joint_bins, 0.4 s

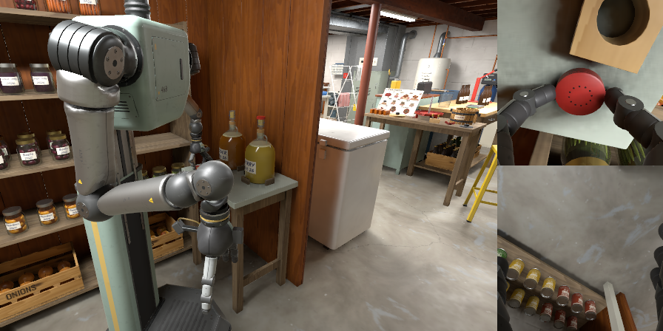R joints -14 -3 13 129 1 -115 -104, 343 -302 145, 0 0 -100, 0 100 0, 126, tips 0 -75 145, 23 74 147, 0 74 147, -23 74 147. L joints 100 132 -146 74 -42 6 98, -70 685 18, 1 -1 -100, -49 -87 0, 41, tips 0 31 145, 23 -100 131, 0 -29 146, -23 -98 133. Torso joints 785. Base. Camera 491 -758 586, -16 92 -35, 98 18 1

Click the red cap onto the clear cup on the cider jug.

128 128 129 128 128 128 127 255 128 128 128 128 128 128 128 128 128 128 128 128 112 131 143 141 124 128 132 48 128 119 126 128 136 135 128 141 124 128 136 135 128 128 128 128
